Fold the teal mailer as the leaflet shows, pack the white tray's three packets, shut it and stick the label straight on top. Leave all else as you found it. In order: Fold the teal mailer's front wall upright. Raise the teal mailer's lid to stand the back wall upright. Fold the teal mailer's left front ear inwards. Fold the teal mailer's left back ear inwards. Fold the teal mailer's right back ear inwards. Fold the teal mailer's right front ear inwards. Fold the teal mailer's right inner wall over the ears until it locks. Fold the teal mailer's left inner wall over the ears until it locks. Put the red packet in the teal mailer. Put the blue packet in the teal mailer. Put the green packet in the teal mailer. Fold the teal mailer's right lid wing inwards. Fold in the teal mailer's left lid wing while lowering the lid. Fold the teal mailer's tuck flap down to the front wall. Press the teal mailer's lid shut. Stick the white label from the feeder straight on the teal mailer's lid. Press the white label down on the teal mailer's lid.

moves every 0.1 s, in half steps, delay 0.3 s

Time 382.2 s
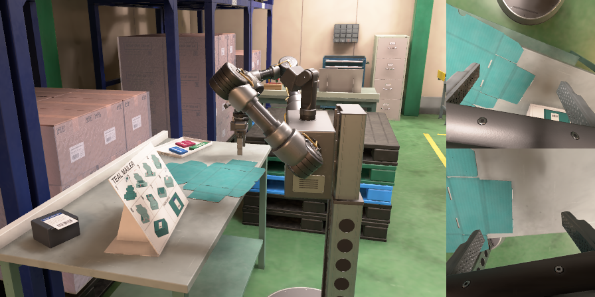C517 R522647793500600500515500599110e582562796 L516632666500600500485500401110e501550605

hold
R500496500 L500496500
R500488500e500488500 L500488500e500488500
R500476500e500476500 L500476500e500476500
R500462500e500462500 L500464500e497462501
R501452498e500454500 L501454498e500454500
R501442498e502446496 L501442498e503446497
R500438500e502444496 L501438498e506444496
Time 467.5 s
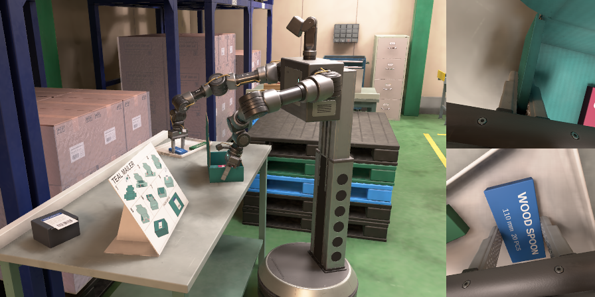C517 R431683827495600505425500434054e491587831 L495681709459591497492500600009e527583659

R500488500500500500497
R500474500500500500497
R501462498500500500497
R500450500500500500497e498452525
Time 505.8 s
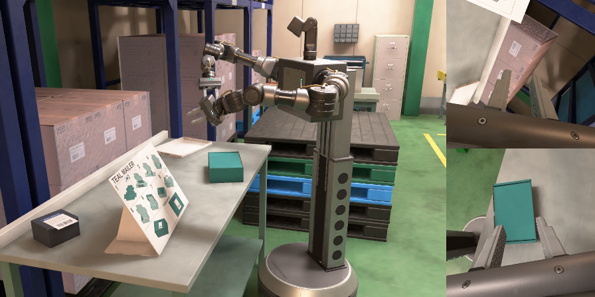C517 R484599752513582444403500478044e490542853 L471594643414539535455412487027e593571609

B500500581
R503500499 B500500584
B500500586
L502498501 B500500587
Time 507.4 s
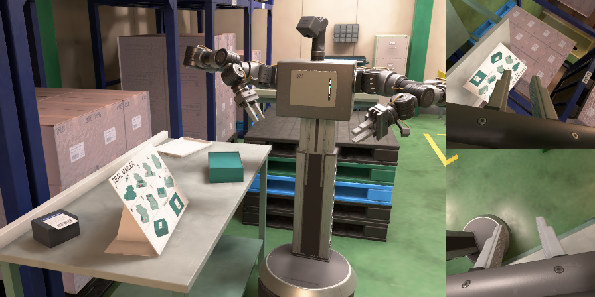C517 R540599658550582473453500412044e467542729 L613594577418538459480412458027e718571646

B500500509
R497500501 L493498501 B502500502
L496500500 B507500500
B513500500
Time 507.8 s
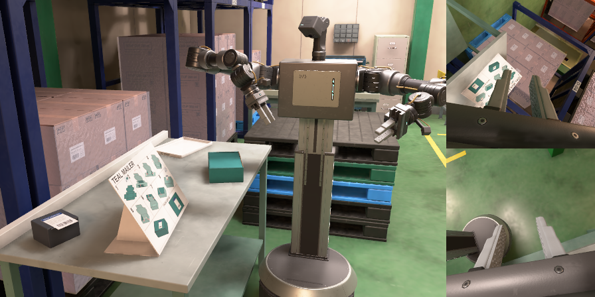C517 R546599654552582476458500409044e470542720 L624594577420538454482412457027e725571652

B519500500
B525500500
B531500500
B536500499
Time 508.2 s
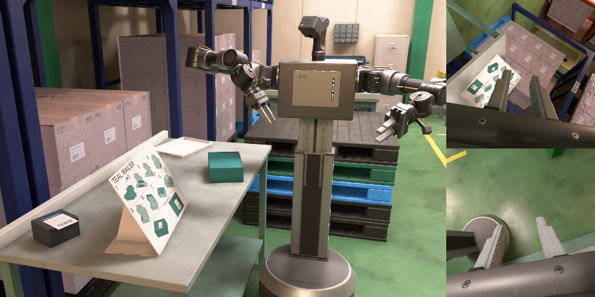C517 R544599650552582476458500409044e469542716 L622593573420538454482411457027e724571648

B541500499
B547500500
B552500500
B556500500
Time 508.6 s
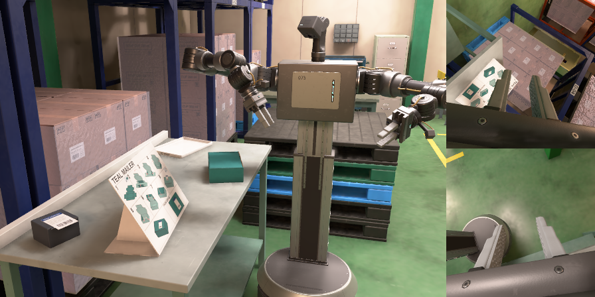C517 R540599636552582476458500409044e465542702 L618594559420538454482412457027e720571634

B560500500
L499502497 B563500500
B568500500
R498500499 B570500500
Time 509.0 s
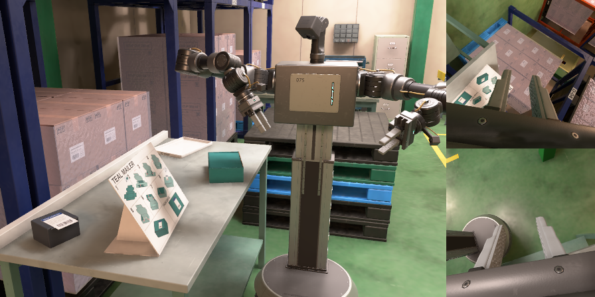C517 R535599617552582476458500409044e459542681 L613594540420539454482412457027e714571612

B572500500
B575500500
B576500500
B577500500
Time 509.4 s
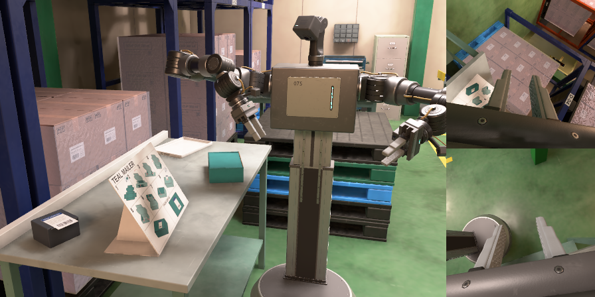C517 R528599591552582476458500409044e451542653 L605594514420539454482412457027e706571585

B577500499
B580500499
B579500500
B578500500
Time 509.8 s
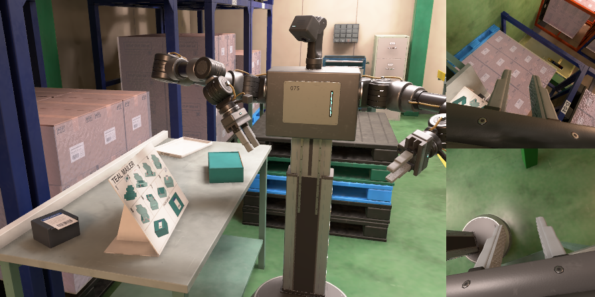C517 R519599561552582476458500409044e442542623 L597594484420539454482412457027e697571554

B575500500
B574500500
B572500500
B569500500
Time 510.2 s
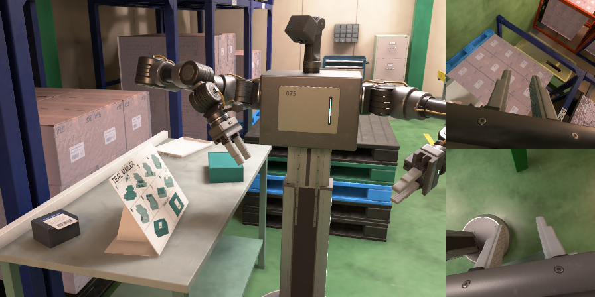C517 R510600529552582476458500409044e434542593 L588594452420539454482412457027e689571524

B567500500
B564500500
B559500500
B556500500
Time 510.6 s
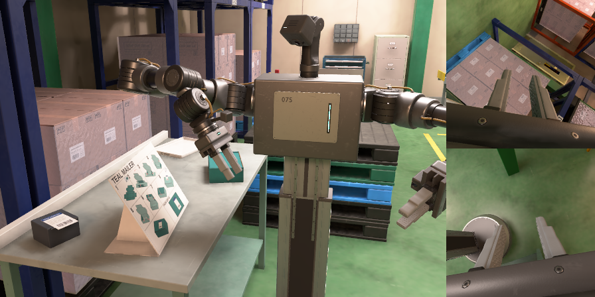C517 R502599502552582476458500409044e426542565 L580594425420539454482412457027e681571496

B550500500
B545500499
B541500500
B536500500
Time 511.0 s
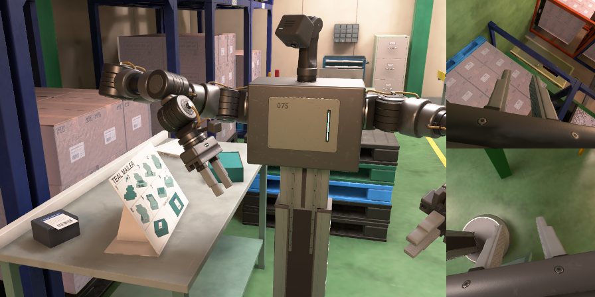C517 R495600476552582476458500409044e419542543 L573594399420539454482412457027e675571474

B530500500
B524500500
B518500500
B511500500
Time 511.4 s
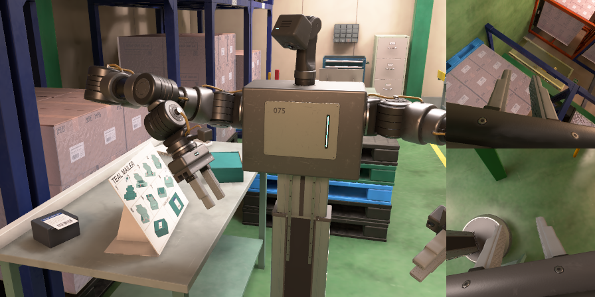C517 R491600463552582476458500409044e415542528 L569594386420539454482412457027e670571459

B506500500
B502500498
B500500494
B499500487
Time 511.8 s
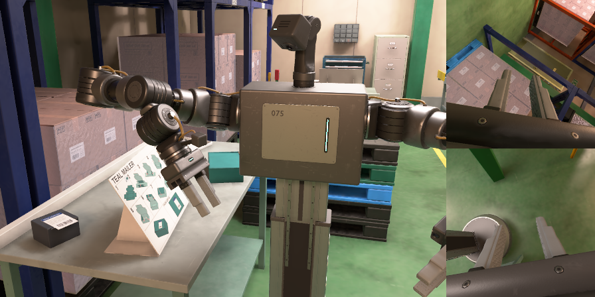C517 R489600456552582476458500409044e414542523 L567594379420539454482412457027e669571454

B500500481
B500500475
L496500500 B501500469
R497500501 B501500463
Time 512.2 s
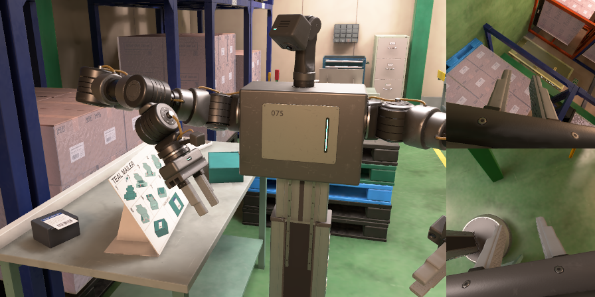C517 R487599458551582474456500410044e413542528 L563594379419538456481412457027e665571451

B501500458
R499500502500502500500 L497500501 B500500453
R499500502 B500500447
B501500442
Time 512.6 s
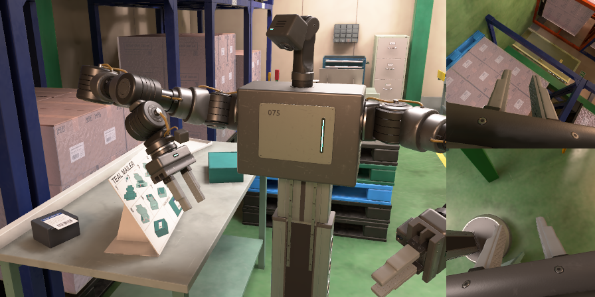C517 R477599465549582470447500415044e409542542 L545594379415539463477412459027e653571440

B501500437
R499500502 B501500433
R499500502 L497500501 B501500429
B501500426
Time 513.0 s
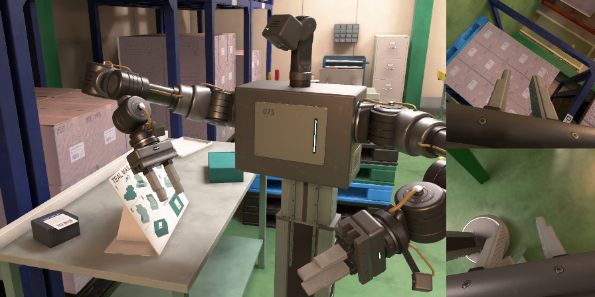C517 R460599481542582461433500426044e407542567 L512594385410539479471412464027e631571427

B501500422
L499498502 B501500419
B501500417
B501500413
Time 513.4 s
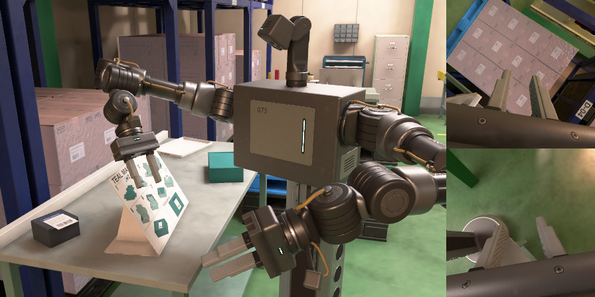C517 R446599500535582454420500440044e410542599 L479594396408539496464412470027e599571415

R499500502 B501500413
B502500410
B502500409
B501500409
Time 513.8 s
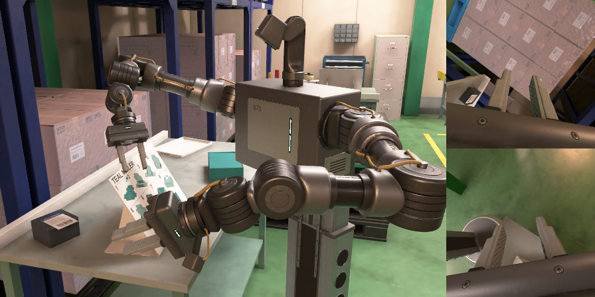C517 R431599533521582447407500463044e421542633 L435594424410539521458412480027e561571409

B501500409
B501500409
B501500409
B501500410
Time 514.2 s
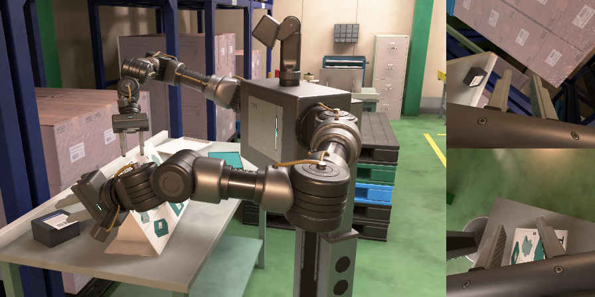C517 R426600563509582443401500485044e442542666 L405594455417539540454412490027e519571414

B502500412
B502500414
B501500415
B501500419
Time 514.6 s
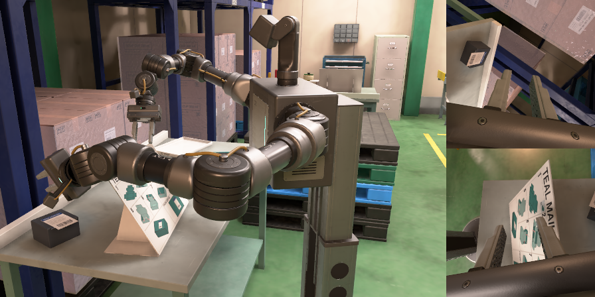C517 R430599600492582443401500514044e471542692 L380594503432539562453412504027e482571428

B501500421
R503498499 B501500424
B501500429
B501500433
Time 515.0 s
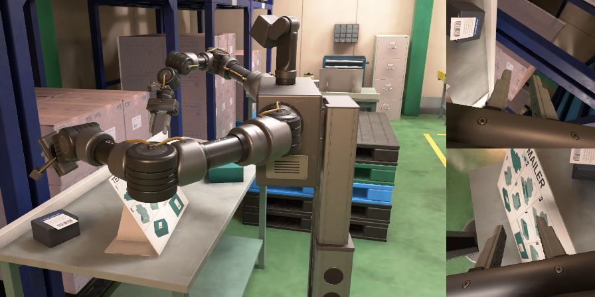C517 R439600626480582446406500534044e502542709 L370594541446539575455412513027e451571450

B501500437
B501500442
R501500498 L502498496 B501500446
B501500451
